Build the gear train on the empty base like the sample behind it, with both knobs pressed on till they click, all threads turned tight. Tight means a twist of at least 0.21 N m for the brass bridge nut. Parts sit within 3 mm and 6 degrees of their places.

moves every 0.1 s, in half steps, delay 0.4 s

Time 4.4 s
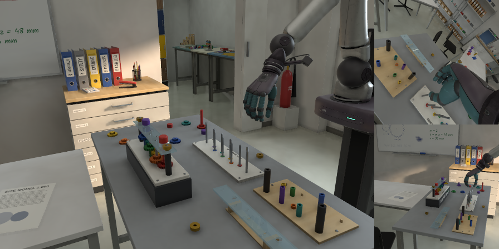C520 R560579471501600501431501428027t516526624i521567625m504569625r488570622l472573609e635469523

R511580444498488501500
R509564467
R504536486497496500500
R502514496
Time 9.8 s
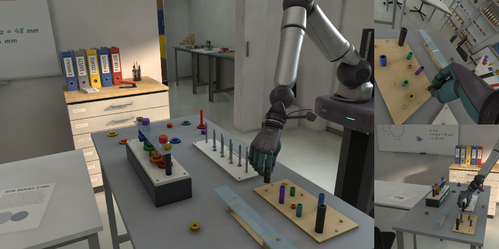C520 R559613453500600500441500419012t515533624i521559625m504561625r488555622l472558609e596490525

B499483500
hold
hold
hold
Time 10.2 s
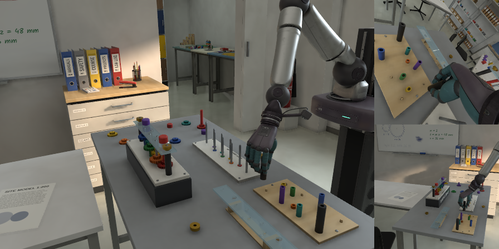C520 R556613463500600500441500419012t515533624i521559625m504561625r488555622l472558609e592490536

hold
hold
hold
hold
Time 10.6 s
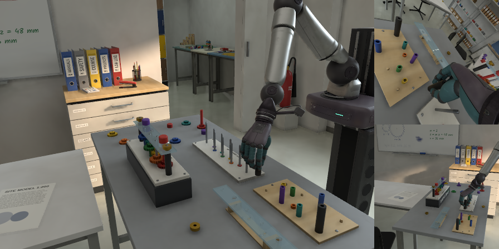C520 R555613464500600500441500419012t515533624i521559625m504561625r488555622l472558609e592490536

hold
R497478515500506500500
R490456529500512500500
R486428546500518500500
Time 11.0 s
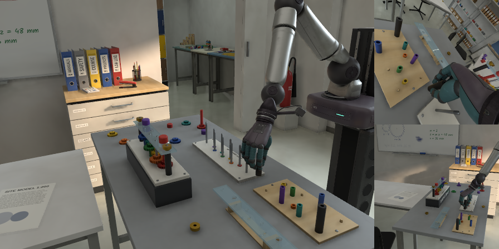C520 R555613464500600500441500419012t515533624i521559625m504561625r488555622l472558609e592490536

R484414558500522500500
R480408564500524500500
R479412565499526498500
R481436555499522498500
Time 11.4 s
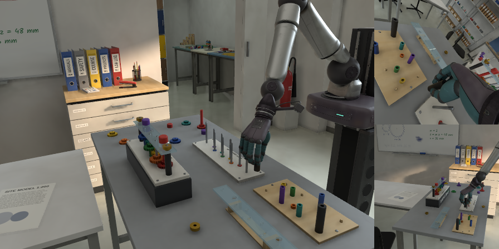C520 R554607468500600500436500423012t515533624i521559625m504561625r488555622l472558609e599484535

R485466544500518500500
R492500528
R497518515t499505499i500497499
R501520507500502500500
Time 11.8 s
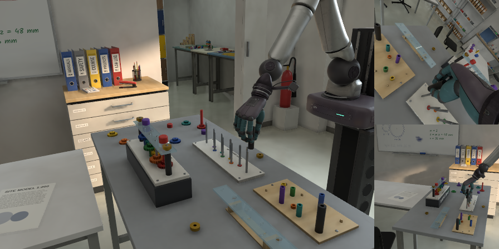C520 R550592479500600500425500433012t515533624i521559625m504561625r488555622l472558609e618474531

hold
hold
hold
hold
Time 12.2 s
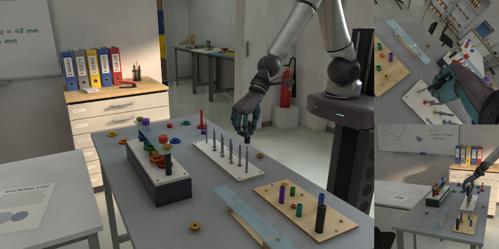C520 R549593483500600500422500437013t515533624i521559625m504561625r488555622l472558609e617474532

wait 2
R502500499
R502502496
R502506493
R502510496
R502512499
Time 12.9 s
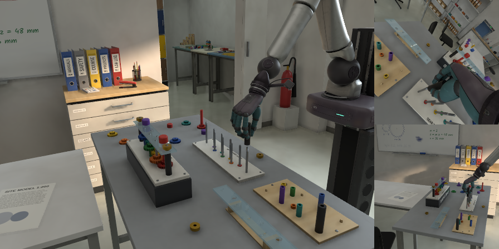C520 R549593483500600500422500437013t514533624i521559625m504561625r488555622l472558609e616474533

R501512502
R501510502
R501510502
R501508502
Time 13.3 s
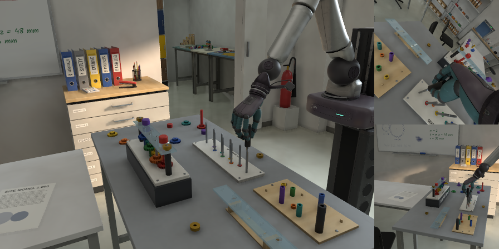C520 R549595481500600500422500437013t514533624i521559625m504561625r488555622l472558609e614475533

hold
hold
Rt501505498
hold
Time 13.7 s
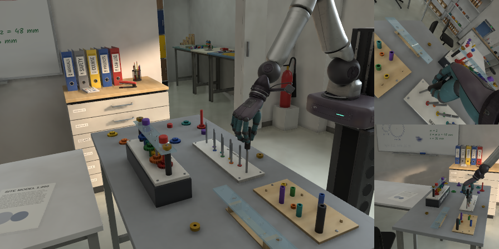C520 R549597481500600500422500437013t514533624i521559625m504561625r488555622l472558609e612476534

hold
R501510502
R501530502
R501552504
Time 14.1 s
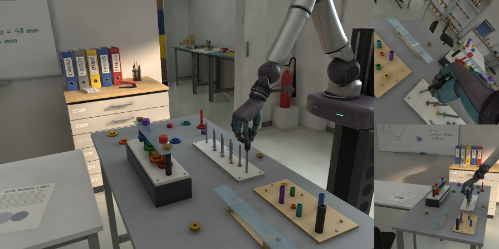C520 R549597481500600500422500437013t515533624i521559625m504561625r488555622l472558609e611476535

R501564504
R501568502e417560551
R503568500e421566546
R501564502e430564538
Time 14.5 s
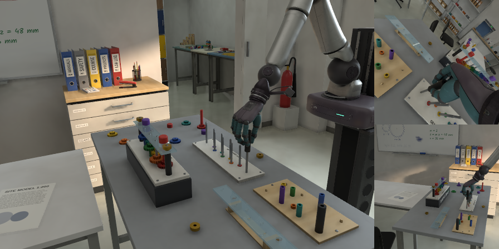C520 R549602481500600500422500437012t515533623i521559625m504561625r488555622l472558609e606479538

R501556502t501505499e443558529
R501540502t500502500i500499500m500499500e461544519
R503524500t500499500i500501500m500501500
Rt500498500i500502500m500503500r500503500l500503500
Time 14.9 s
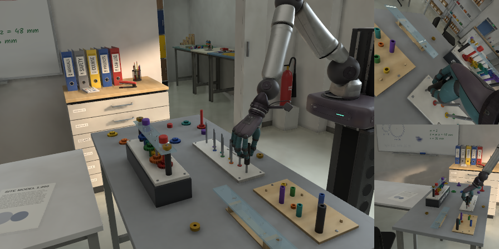C520 R549615481500600500422500437012t515533623i521559625m504561625r488555622l472558609e592490546

Rt500496500i500504500m500504500r500505500l500505500
Rt500496500i500504500m500504500
Ri500505500m500503500r500510500l500509500
Ri500504500l500508500
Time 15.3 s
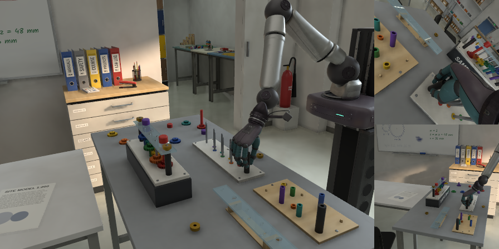C520 R549620481500600500422500437015t515531624i521560625m504563625r488556622l472558609e586496549

hold
R501482502t500499501
R501458502
R501426502
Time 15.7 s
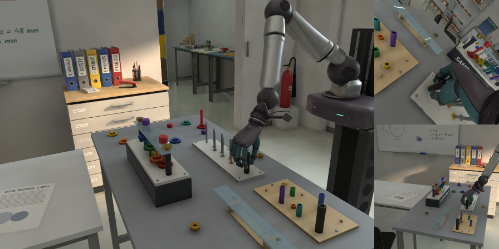C520 R549620481500600500422500437023t515528624i521566625m504567625r488565622l472568609e586496549

R503402503
R504394499
R509404495499502498500
R517432483497508497500
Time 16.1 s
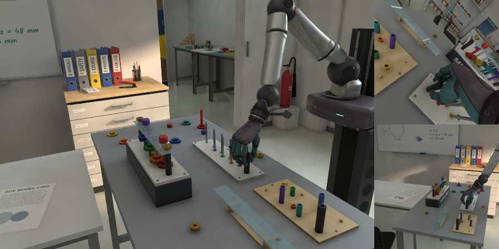C520 R549614481500600500422500437025t515527625i521567625m504567625r488568622l472570609e592490546

R531464471495516497500
R548502455491524495500
R562534443488530492500e467516501
R573552434487534490500
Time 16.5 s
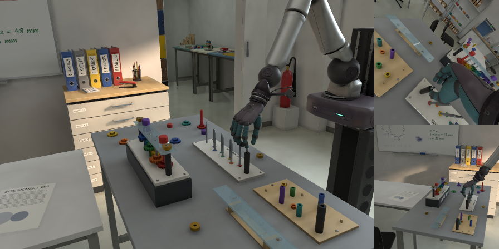C520 R550597480501600499421500438025t515527625i521567625m504567625r488568622l472570609e612476534

R577558430485536492500
R577560430484534493500
R573566434483532496500
R558566448486526496500
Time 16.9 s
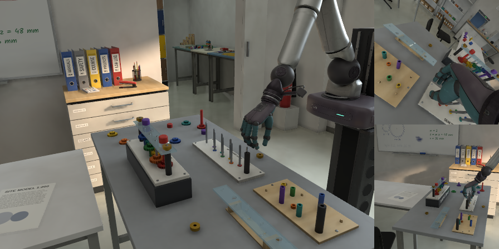C520 R560601470504600492412500453025t515527625i521567625m504567625r488568622l472570609e610478531

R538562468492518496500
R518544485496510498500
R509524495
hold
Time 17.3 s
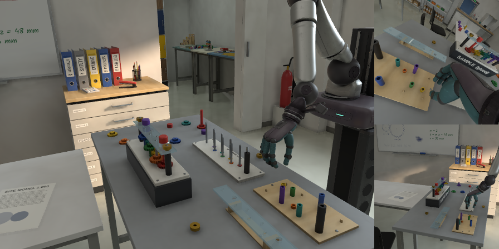C520 R573613458505598482404500471025t515527625i521567625m504567625r488568622l472570609e598488524

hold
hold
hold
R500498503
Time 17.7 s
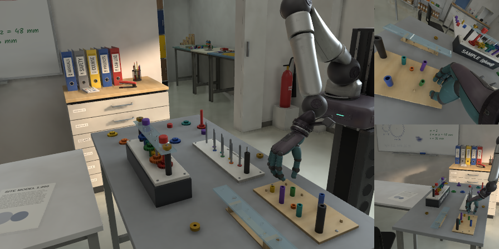C520 R575619455505598480403500476025t515527625i521567625m504567625r488568622l472570609e593493520

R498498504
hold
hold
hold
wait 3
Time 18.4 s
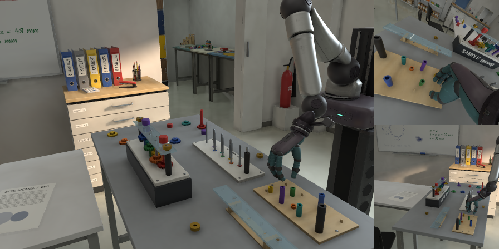C520 R575619456505598480403500476025t515527625i521567625m504567625r488568622l472570609e593493521

R498478501500494500500
R496458501500488500500
R490454501498476501500e522468536
R487466500498466501500e508480540
R483484501500458500500e493496542
R482494500500456500500
R482498500500454500500
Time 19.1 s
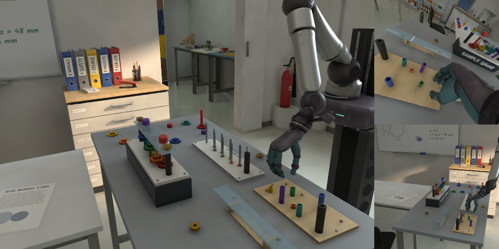C520 R574614455506598481405500469025t515527625i521567625m504567625r488568622l472570609e596489524

R482498500499454498500
R482500500499454498500
R482500500499456498500
R483500499498456501500
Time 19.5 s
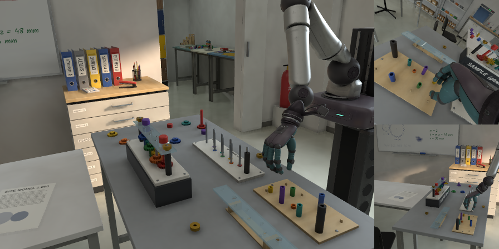C520 R571612455511598483417500445025t515527625i521567625m504567625r488568622l472570609e595489531

R483500499498454501500
R483500499498454501500
R482500500500454500500
R483500499499454498500
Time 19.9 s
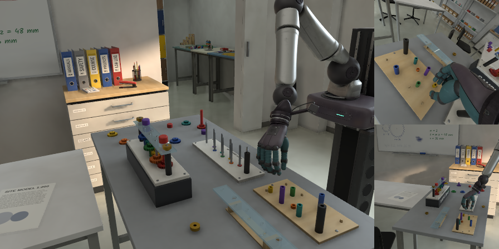C520 R568612455516598487435500424025t515527625i521567625m504567625r488568622l472570609e590492536

R483502499499454498500
R483508499499456498500
R483514499500460500500
R489528499500468500500
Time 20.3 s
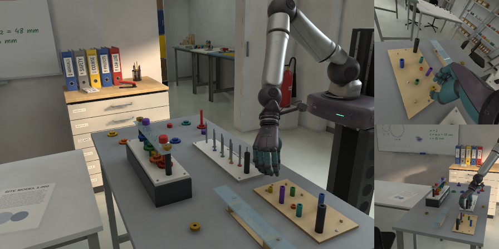C520 R565612454519598492460500408025t515527625i521567625m504567625r488568622l472570609e586497540

R494536500500478500500
R498530501500488500500
hold
hold
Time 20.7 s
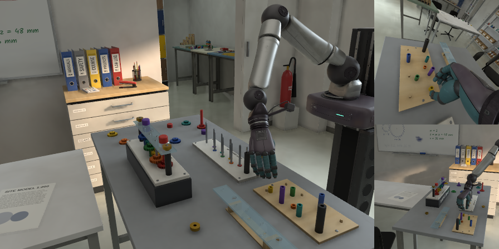C520 R562615454521598497485500401025t515527625i521567625m504567625r488568622l472570609e581504540

hold
hold
hold
hold
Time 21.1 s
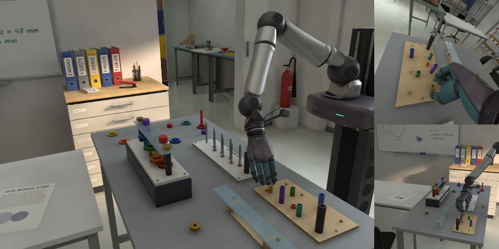C520 R561619454521598498490500400025t515527625i521567625m504567625r488568622l472570609e578508540

R502498499
hold
hold
hold
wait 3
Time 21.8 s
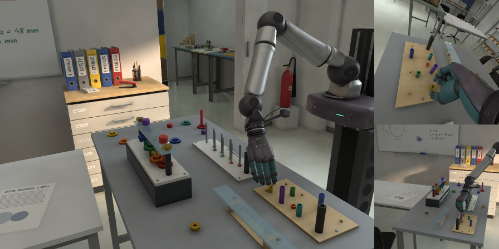C520 R561619453521598498490500401025t515527625i521567625m504567625r488568622l472570609e578508539

R503514497
R504528492498500501500
R502538490
R502536493t500506500i500494500m500494500r500494500l501494500
R500524497i500490500m500490500r500489500l501489500
R503512500t500506500i500495500m500495500r500495500l500494500
Rt500505500i500495500m500495500r500494500l500495500
R501500502t500503500i500499500m501500500l500498500
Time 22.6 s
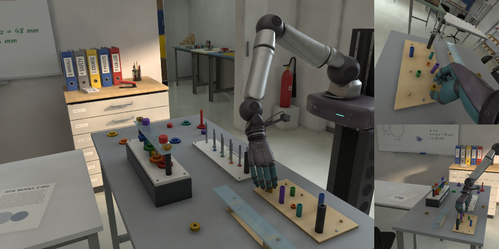C520 R561624452521598498490500401025t515527625i521567625m504567625r488568622l472570609e576512538

Rt500504498i500497499m500498499
Rt501507498i500496499m500498499r500495500l500495500
Rt501505498l500495500
R501494502m500497499r500496500
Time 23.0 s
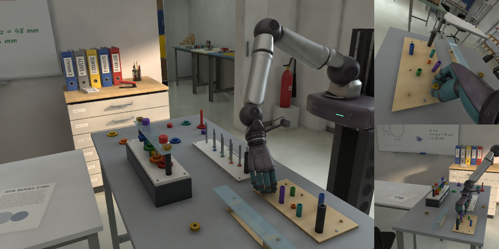C520 R562626452521598498490500401010t515534625i521559626m504559625r487559622l472561609e575514538

R501474502t500504499
R501448504l500499500
R495422519500504500500
R488410539500510500500e544428528
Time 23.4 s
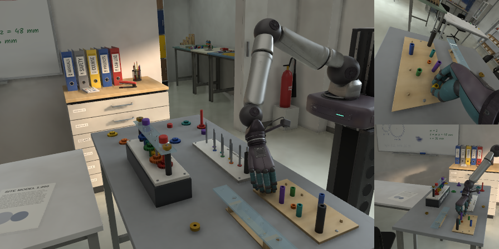C520 R561626452521598497490500401008t515536624i521558625m504559625r487554622l472556609e575514538

R477410563500516500500t500505498i500497499m501497499
R469418581500520500500
R463430596500522500500
R461438603502524499500i499497499m500496499
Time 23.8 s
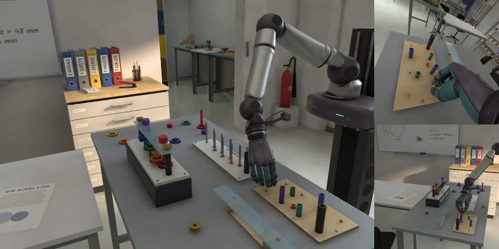C520 R561617453520598497489500401007t516535624i521557625m504558625r487552622l472554609e580504541

R459448607502526499500
R459456610500526500500
R458468611500528500500
R457476614500528500500
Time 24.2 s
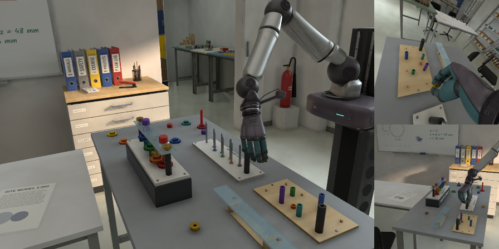C520 R555603468520598495476499403007t516536623i522557625m504558625r487552622l472554609e590493552

R456486615502528499500
R457496614502528499500
R464512598500524500500
R474528574500518500500
